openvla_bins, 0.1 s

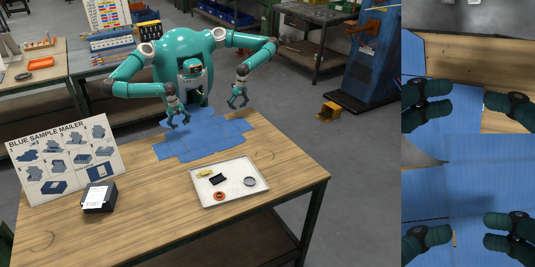R -110 -45 1526, 20 75 63, 89 -40 20, 29, tips 0 -24 129, 12 22 130, -12 22 130. L 218 -151 1629, -5 83 55, 91 -18 36, 29, tips 0 23 129, 12 -23 131, -12 -22 131. Base. Camera 1739, -7 -80 -59

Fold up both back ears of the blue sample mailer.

128 128 128 128 128 128 59 128 128 128 128 128 128 128 128 128 128 128 128 128 128 128 60 128 128 128 128 128 128 128 128 128 128 124 128
